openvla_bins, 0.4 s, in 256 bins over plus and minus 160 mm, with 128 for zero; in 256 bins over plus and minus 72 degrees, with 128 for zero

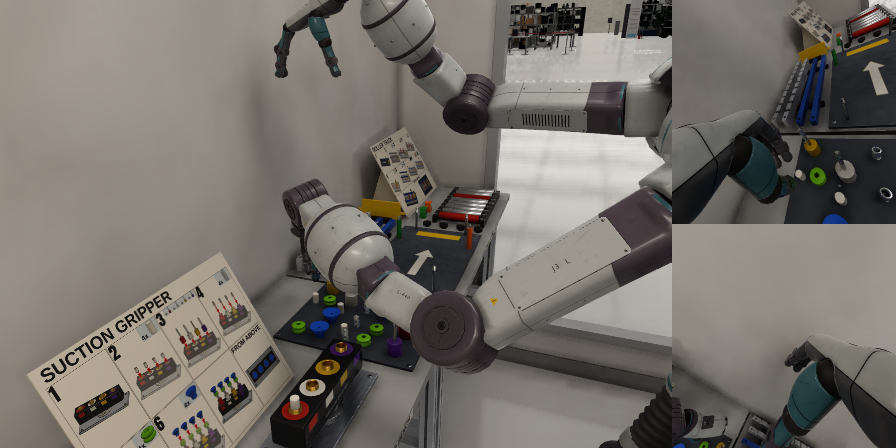R -67 -358 1177, 4 93 36, -91 -12 40, 119, tips 21 -14 152, 30 130 154, 6 130 155. L -56 116 1280, 5 93 36, 20 34 -92, 22, tips 22 -37 153, 34 -79 155, 9 -80 155. Base. Camera 670, -4 -93 -36

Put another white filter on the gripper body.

128 128 128 128 128 128 255 128 128 128 128 128 128 128 128 128 128 135 139 128 130 128 47 128 128 128 128 128 128 128 128 128 128 128 128
